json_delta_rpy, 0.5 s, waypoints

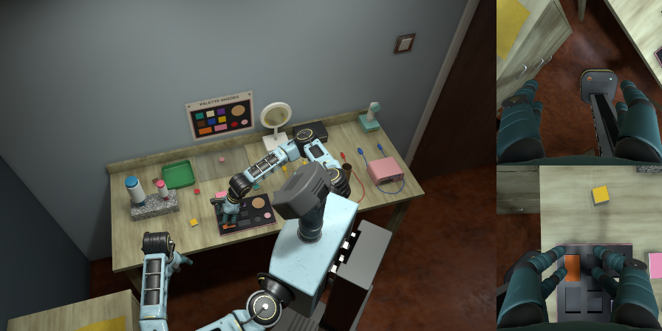R 465 -109 58, 28 27 -92, 70 -71 0, 38, tips 19 -27 131, 19 27 131, -19 27 131, -19 -27 131. L 406 241 248, 0 0 -100, 0 -100 0, 112, tips 19 66 131, 19 -66 131, -19 -66 131, -19 66 131. Base. Camera -125 524 1440, 36 -52 -78, -85 -52 -5

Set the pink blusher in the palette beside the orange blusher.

{"right": {"position": {"x": 104.0, "y": -103.2, "z": -1.6}, "rotation": {"roll": -0.2, "pitch": 0.1, "yaw": 2.8}, "thumb": {"thumb_x": 0.0, "thumb_y": 0.1, "thumb_z": -0.1}, "index": {"index_x": 0.0, "index_y": -0.4, "index_z": -0.1}, "middle": {"middle_x": 0.0, "middle_y": -0.4, "middle_z": 0.3}, "ring": {"ring_x": 0.0, "ring_y": 0.3, "ring_z": 0.3}}, "left": {"position": {"x": 0.3, "y": -0.5, "z": 0.0}, "rotation": {"roll": 0.1, "pitch": -0.1, "yaw": 0.0}}}
